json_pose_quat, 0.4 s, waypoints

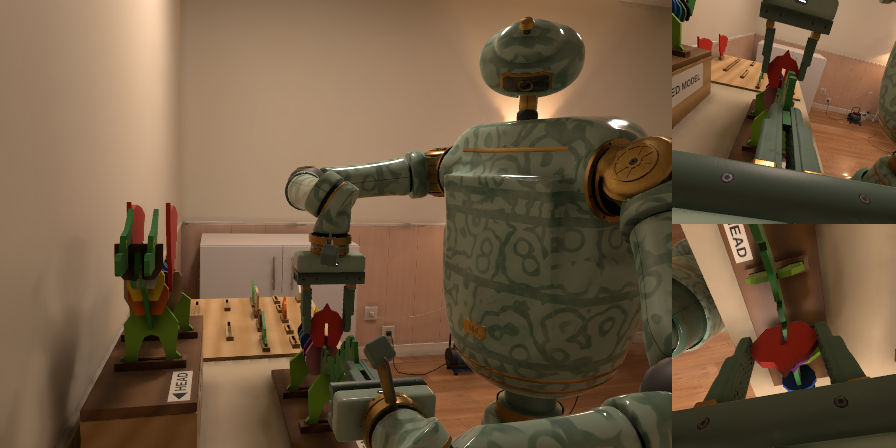R 430 -38 162, 1 0 -100, 98 -17 1, 57. L 462 144 160, -17 -98 1, -98 17 0, 6. Base. Camera 745 693 428, -40 -91 -12, -92 40 4
{"right": {"position": [0.430, -0.038, 0.162], "rotation": [0.001, 0.766, 0.643, 0.003], "gripper": 0.057}, "left": {"position": [0.462, 0.144, 0.160], "rotation": [0.545, 0.451, -0.539, 0.458], "gripper": 0.006}, "base": [0.000, 0.000, 0.000]}

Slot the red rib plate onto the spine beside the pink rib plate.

{"right": {"position": [0.430, -0.039, 0.158], "gripper": 0.047}, "left": {"gripper": 0.000}}
